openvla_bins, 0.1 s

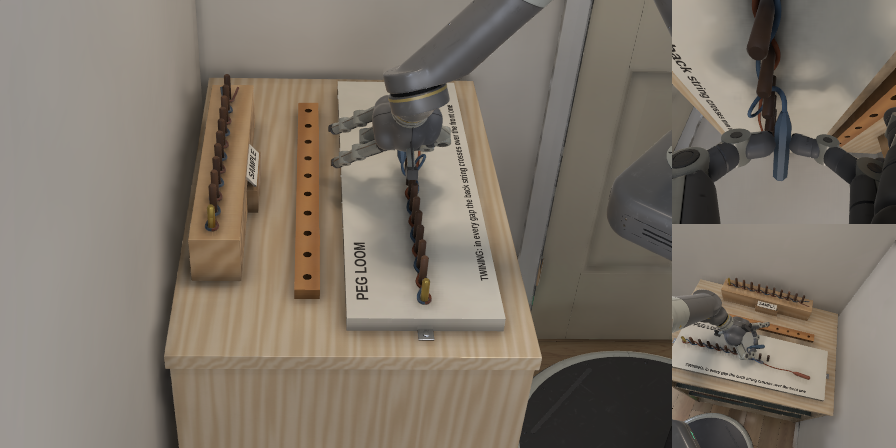R 113 -137 1729, -2 23 97, -100 0 -2, 12, tips 0 -21 158, 30 110 168, 0 15 160, -30 114 166. Base. Camera 1862, 2 -78 -62

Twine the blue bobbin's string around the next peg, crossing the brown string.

131 123 134 128 127 129 0 128 128 128 128 128 128 128 128 128 128 128 128 128 128 128
